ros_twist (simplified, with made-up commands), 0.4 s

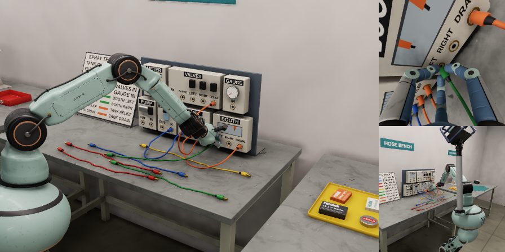R 686 -305 65, 83 0 -55, -55 1 -83, 15, tips 0 -14 147, 14 7 146, -16 7 147. Base. Camera -788 -1092 748, 79 50 -35, 53 -85 1

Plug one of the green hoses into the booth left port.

twist: {linear: {x: -0.039, y: -0.001, z: -0.005}, angular: {x: -0.01, y: 0.07, z: -0.01}}
gripper: {position: 0.016}
thumb: {thumb_x: 0.000, thumb_y: 0.000, thumb_z: 0.000}
index: {index_x: 0.000, index_y: 0.000, index_z: 0.000}
middle: {middle_x: 0.000, middle_y: 0.000, middle_z: 0.000}
cmd_vel: {linear: {x: 0.000, y: 0.000}, angular: {z: 0.000}}
